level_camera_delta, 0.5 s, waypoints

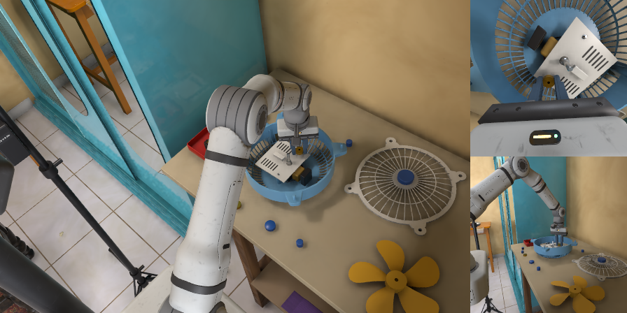R 27 1037 818, 0 100 1, -100 0 2, 22. Camera 1095, -12 78 61, 99 16 0

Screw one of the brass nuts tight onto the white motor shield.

R500499500500500500515
